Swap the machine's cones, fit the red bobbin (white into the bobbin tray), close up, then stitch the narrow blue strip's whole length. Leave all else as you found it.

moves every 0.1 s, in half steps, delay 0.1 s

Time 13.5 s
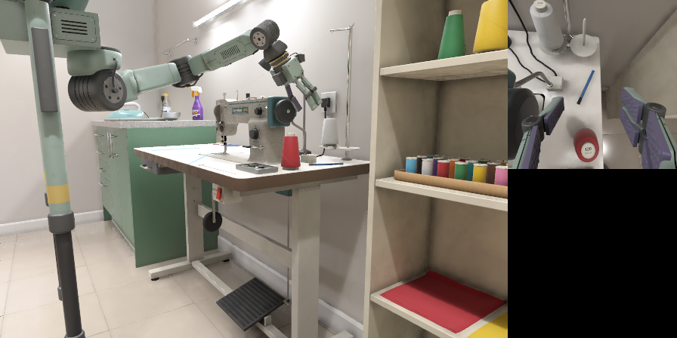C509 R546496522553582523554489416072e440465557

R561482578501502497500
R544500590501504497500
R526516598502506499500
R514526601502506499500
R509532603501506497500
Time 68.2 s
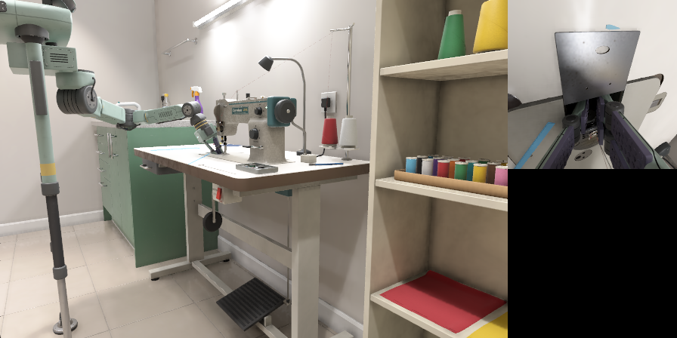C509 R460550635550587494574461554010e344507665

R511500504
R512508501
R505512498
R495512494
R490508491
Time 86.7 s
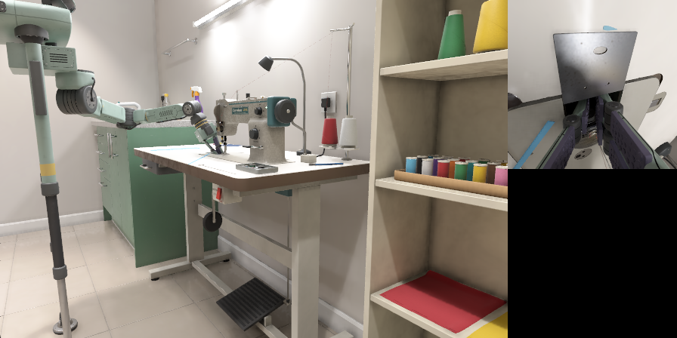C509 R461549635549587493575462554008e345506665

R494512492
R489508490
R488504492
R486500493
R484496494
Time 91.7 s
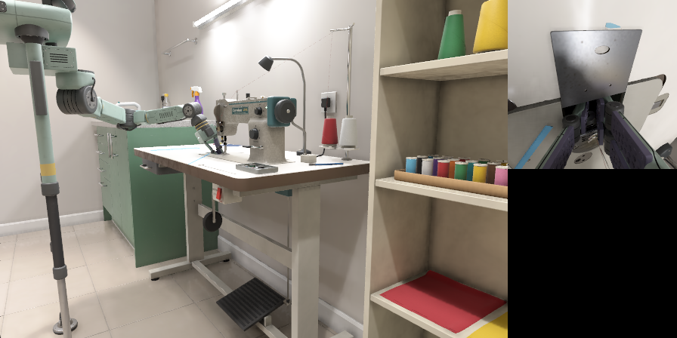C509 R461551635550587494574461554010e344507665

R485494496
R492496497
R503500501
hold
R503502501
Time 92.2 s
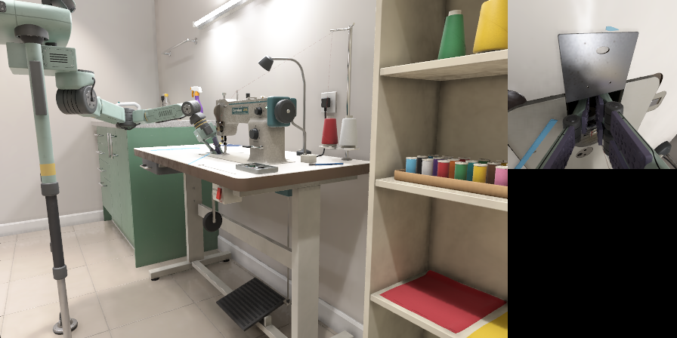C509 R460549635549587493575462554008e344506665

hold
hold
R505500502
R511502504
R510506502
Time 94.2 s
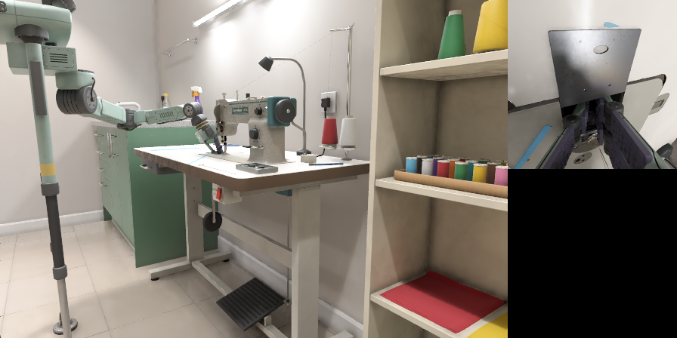C509 R461551635549587494575461554010e345507664

R484496494
R484494494
R492496497
R503500501
hold
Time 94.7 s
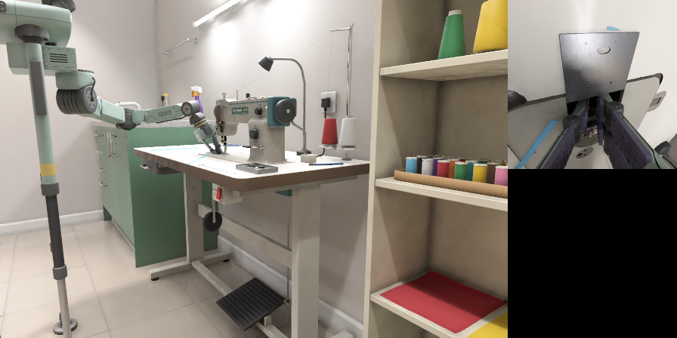C509 R460549635549587494575461554009e344507665

hold
R500500500
hold
hold
R506500504
R511502506
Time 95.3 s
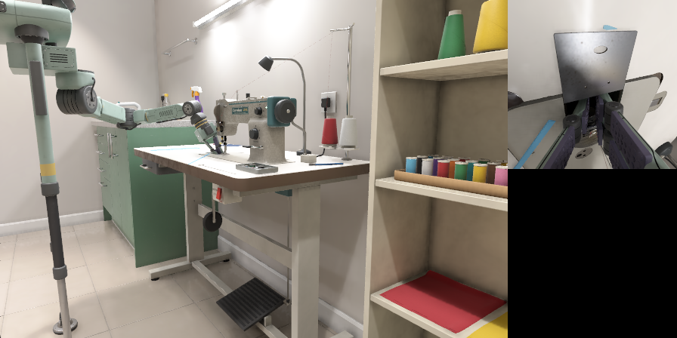C509 R460549635548587493576462554008e344506665

R509508500
R502512495
R494512492
R487510490
R486504493
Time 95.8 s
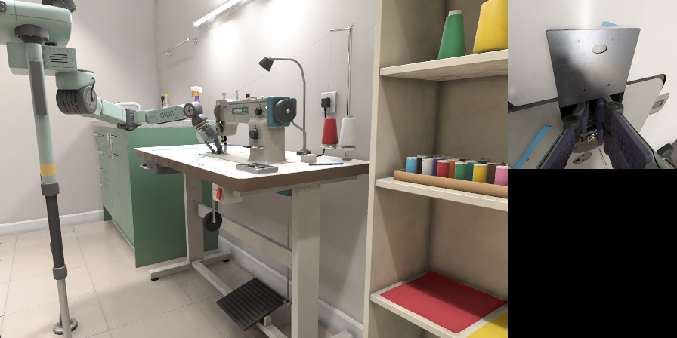C509 R461551635549587493575462554009e345507664

R486500493
R484496494
R487494495
R498496501
R511500506
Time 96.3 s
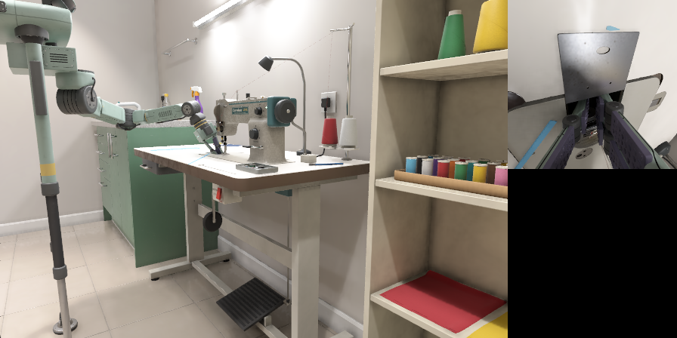C509 R460549635549587494575461554009e344507665

R514508502
R505514498
R494512492e494500501
R488508492
R488504492
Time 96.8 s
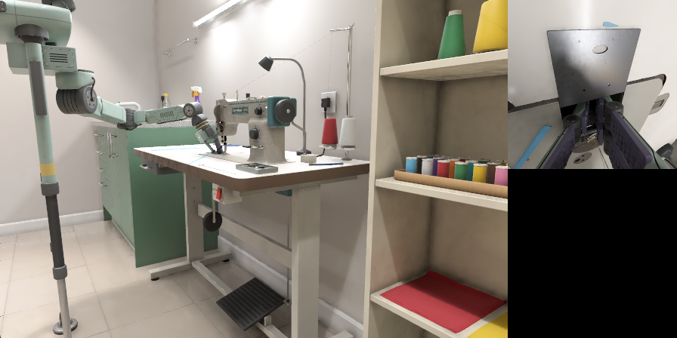C509 R461551635549587493575462554009e345507664

R486500493
R484496494
R485494496
R492496497
R503500501
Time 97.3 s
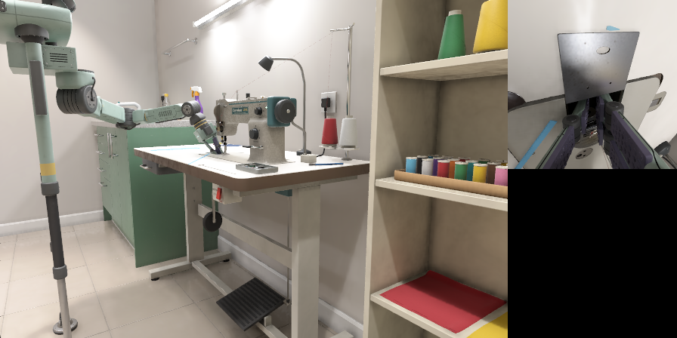C509 R460549635550587494575461554009e343506665

hold
hold
R500500500
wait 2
R505500502
R511502504
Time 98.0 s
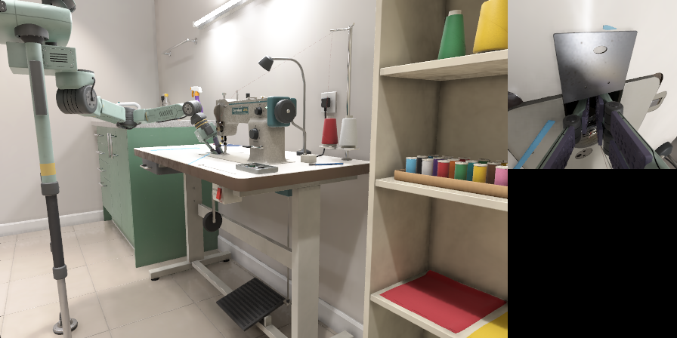C509 R460549635548587493576462554008e344506665

R509508500
R502512495
R493512494
R488508492
R486506493
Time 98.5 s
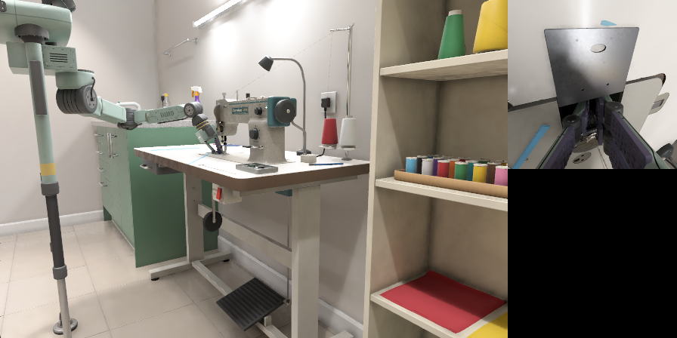C509 R461551635549587493575462554009e345506665

R486500493
R484496494
R484494494
R492496497
R503500501
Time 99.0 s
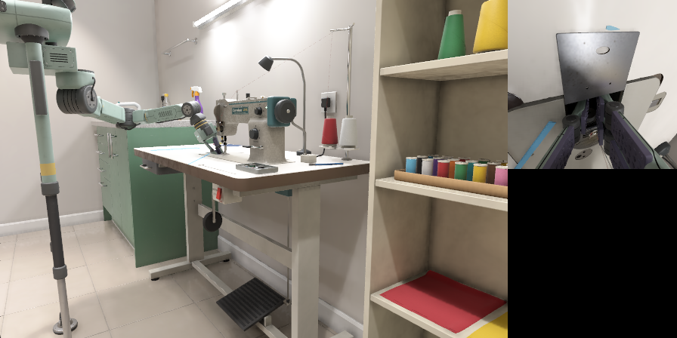C509 R460549635550587494574461554009e343506665

hold
hold
hold
R506500504
R511502504
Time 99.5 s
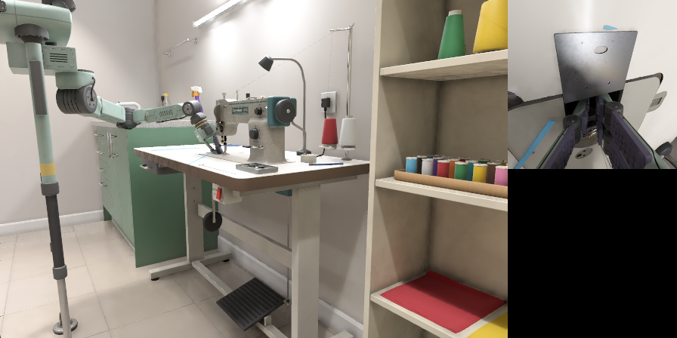C509 R460549635549587493575462554008e344506665

R509508500
R502512495
R494512492
R488508492
R486504493
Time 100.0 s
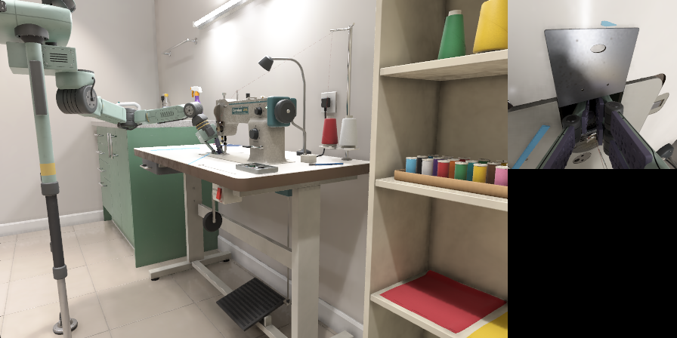C509 R461551635549587493575462554009e345506664

R486500493
R484496494
R485494496
R492496497
R503500501
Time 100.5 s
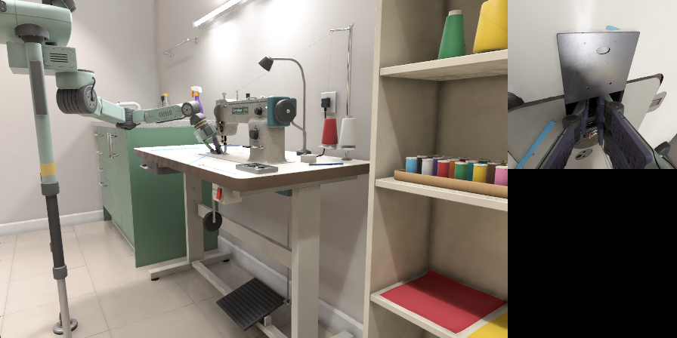C509 R460549635550587494574461554009e343506665

R505502502
hold
hold
hold
R505500502
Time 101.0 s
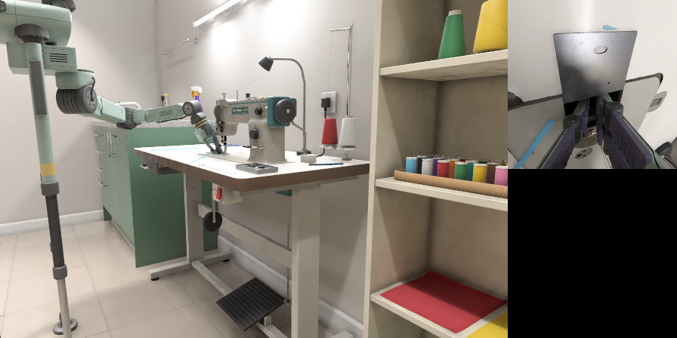C509 R460549635548587493576462554008e344506665

R511502504
R509508500
R502512495
R494512492
R488508492
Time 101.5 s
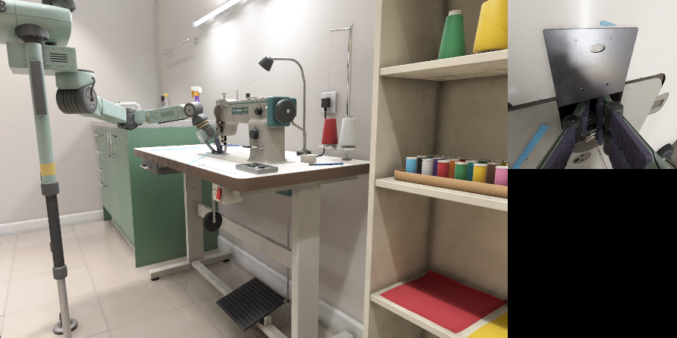C509 R462551635549587493575462554009e346506664

R486506493
R484500494
R484496494
R487494495
R498496501
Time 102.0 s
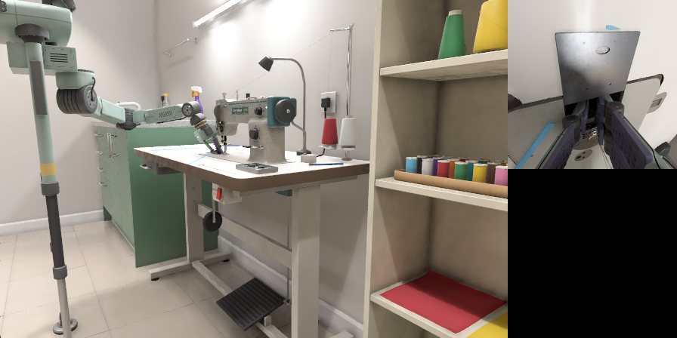C509 R460550635550587494574461554009e344507665

R513502505
R514508502
R505512498
R492512493
R488508492
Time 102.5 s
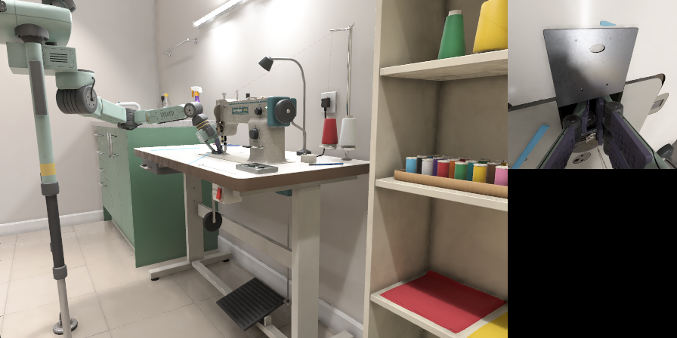C509 R462551635549587493575462554009e346506664

R488504492
R486500493
R484496494
R485494496
R498496501
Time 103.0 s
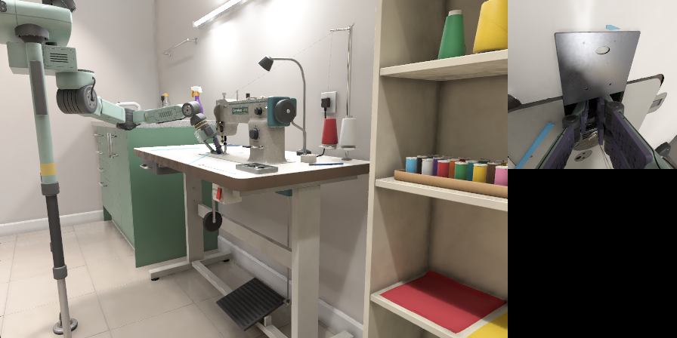C509 R460550635550587494574461554010e344507665

R511500506
R512508503
R505512498
R496512491
R489508490
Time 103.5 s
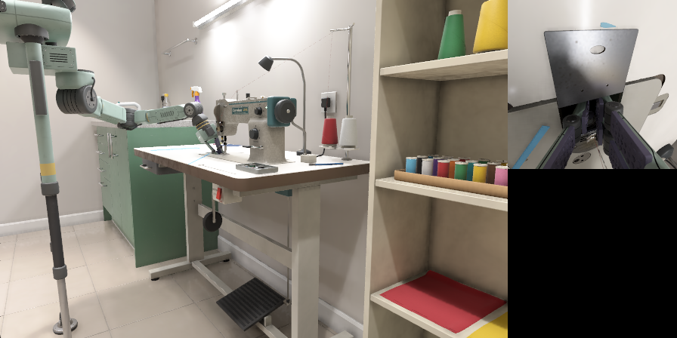C509 R462551635549587493575462554009e346507664

R488504492
R486500493
R484496494
R484494494
R486498493
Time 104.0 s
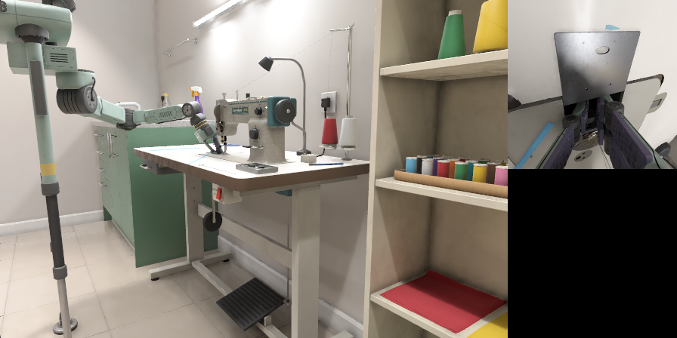C509 R460550635550587494574461554010e344507665

hold
R494506496
hold
R497506497499502503500
R505504502496504500500
R513504505492504497500
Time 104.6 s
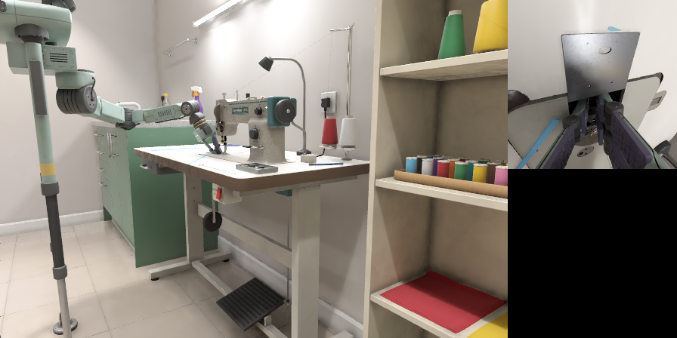C509 R459549634550587493575461554009e343506665

R515506504
R509506500500502500500
R503504497
R501504497
R498504496
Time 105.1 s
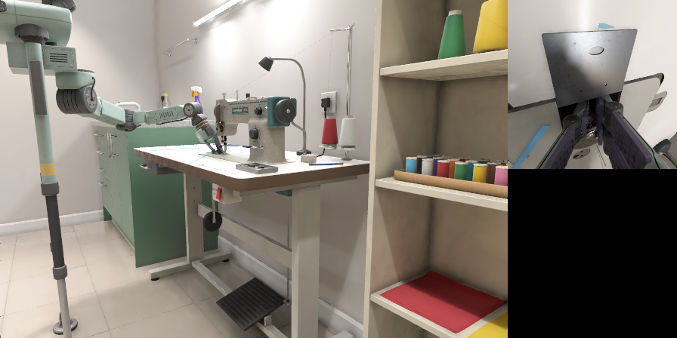C509 R462550635550586490575462554008e344508664

R496504495
hold
hold
R497500497
R495498498
R492496497
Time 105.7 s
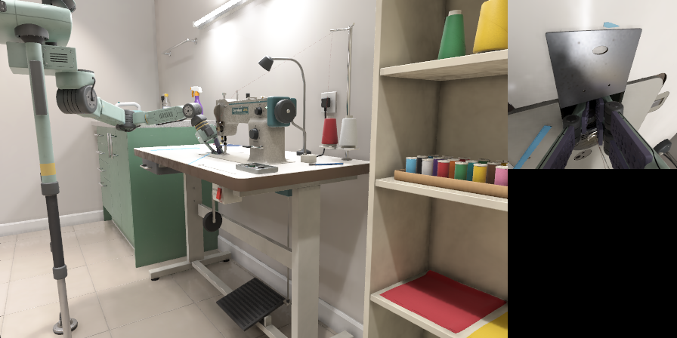C509 R461551635551586490575462554009e343509664

R492496497
hold
hold
hold
R499492503502500504500
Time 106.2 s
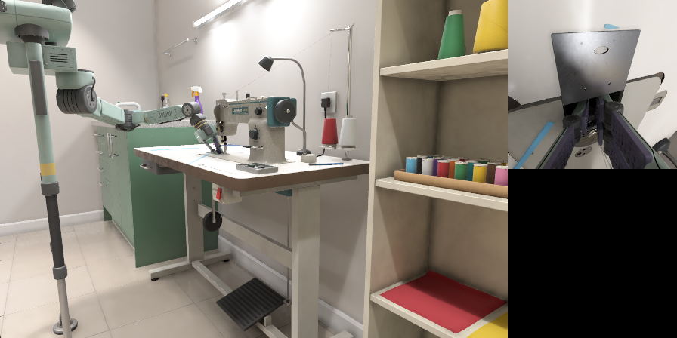C509 R461550635551585490575462554009e343508664

R500480509505498506500
R491466510
R483460506500500504515
R487472506489500516500
R498488505480502529500
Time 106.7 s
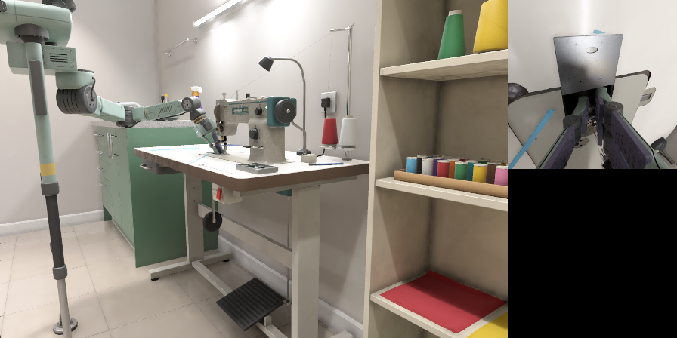C509 R459543636548587492576463554009e343503665

R506498504474504536500
R508498503473504534500
R505498502483502521500
hold
hold
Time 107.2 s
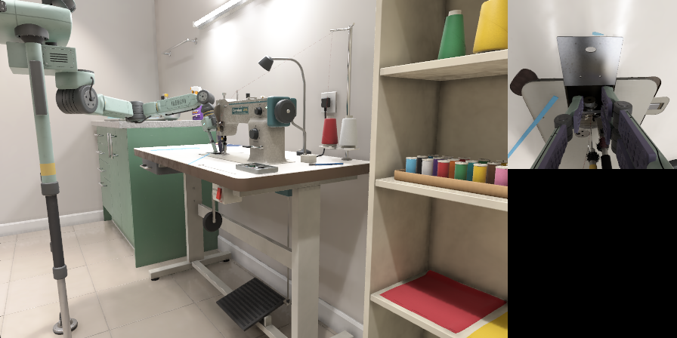C509 R459541637524593473583495556023e356498664

R500512496
R501524493499500498500
R502526490497498497500
R502522490495494498500
R505520491495492498500
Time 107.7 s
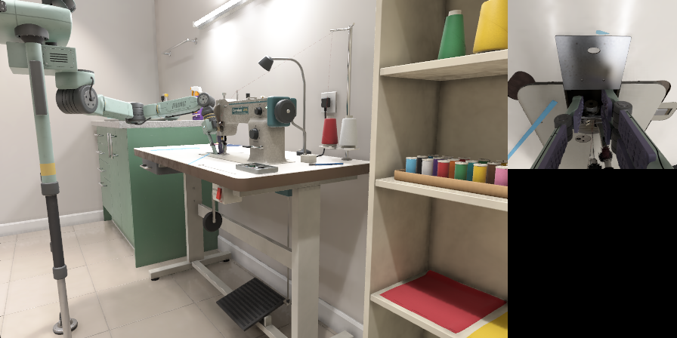C509 R460545636524593472582495557023e356501663

R504518494493492499500
R505512496493490499500
R505510496491490500500
R503508497494492501500
R503506497496492502500
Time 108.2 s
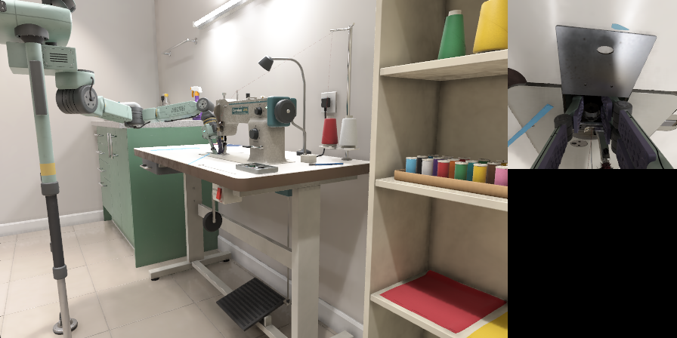C509 R461549634528591468577499563023e354505663

R503508497496494502500
R502508495
R503508497498498501500
hold
R501508497
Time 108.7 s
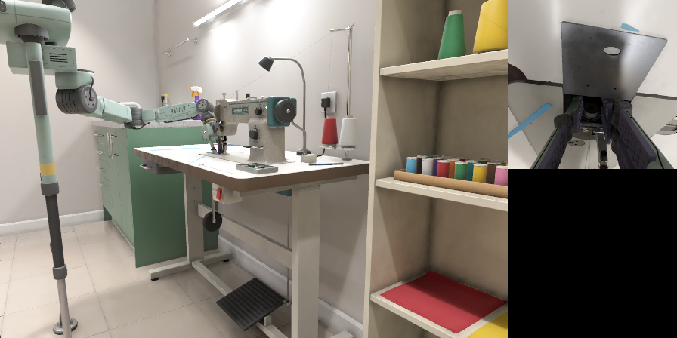C509 R461550634529590467574501567024e354506663

hold
hold
R502508495
hold
R500508496
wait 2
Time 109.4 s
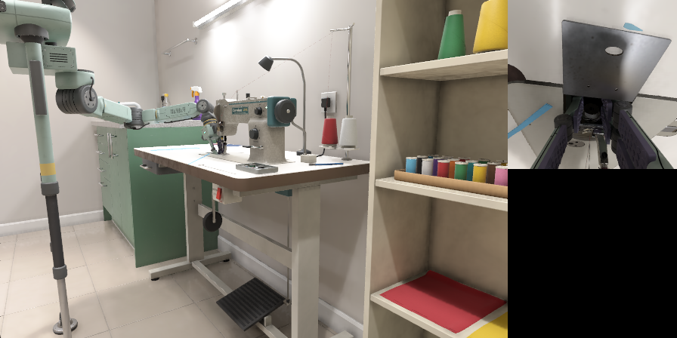C509 R461550633529590467574501567023e354506663

hold
hold
hold
R501506497498502501493
hold
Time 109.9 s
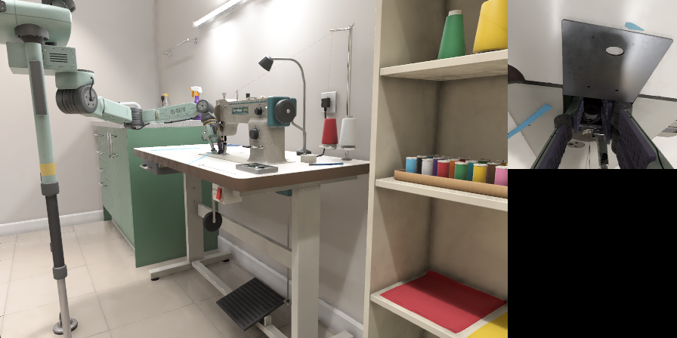C509 R461550633529590467574501567023e354506663

hold
hold
R498504496500500500505
hold
hold
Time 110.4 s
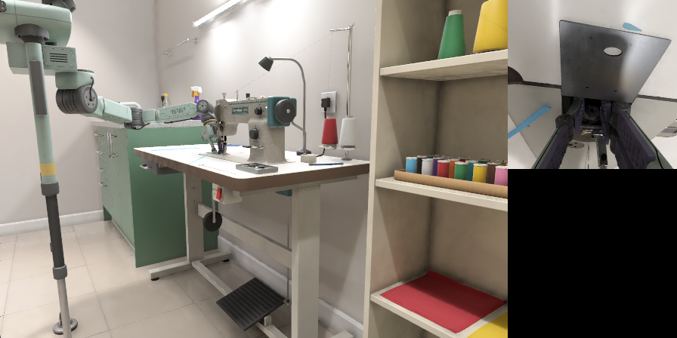C509 R461551633529590468574500567021e354506663

hold
hold
hold
hold
hold
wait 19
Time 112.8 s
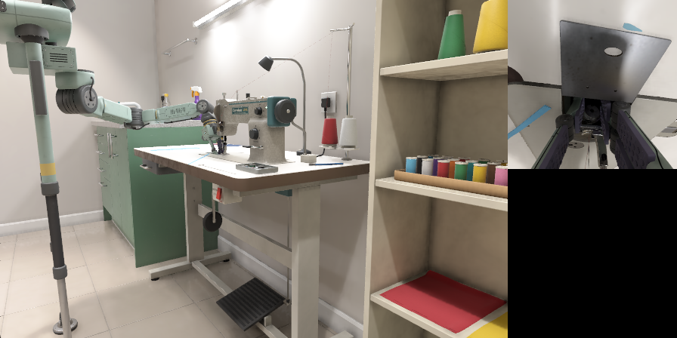C509 R461551633529590468574500567021e354506663

hold
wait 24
R500504496498502501510
R501502497
R503502501
R503502503
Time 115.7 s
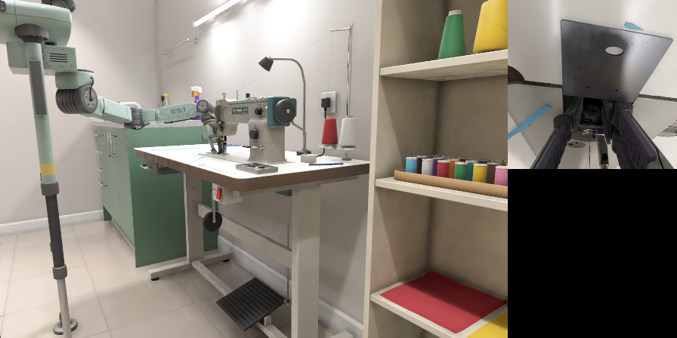C509 R461551633529590467574501567025e354506663

R503502503
R502502504500500500495
R502498504503500497500
R500496504506500493500
hold
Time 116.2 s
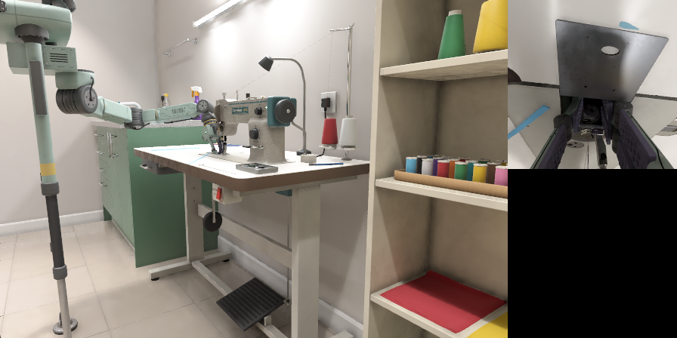C509 R461551634530590468575499566024e354506663

R499496503
hold
hold
R499496503501498497500
R499494503502498495500
hold
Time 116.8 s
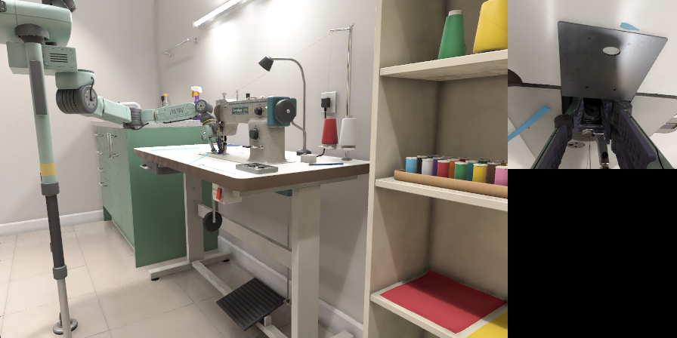C509 R461550634532590470575496567023e353506663

R500496504
hold
hold
R500496504
R500494504
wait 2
R502498504
R501500502
R501502502
hold
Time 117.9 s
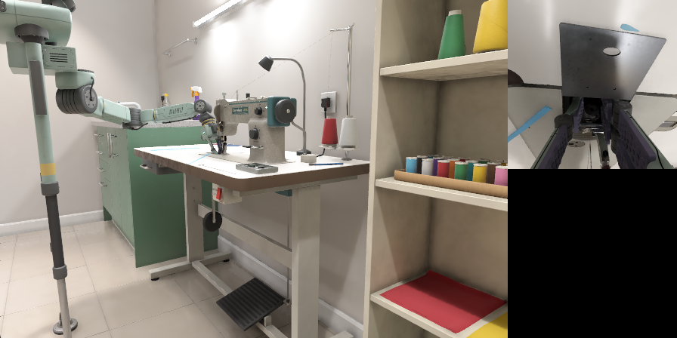C509 R461550634533589470574495567023e352506663

hold
R501502502502498499494
hold
R501502502500500500500
hold
hold
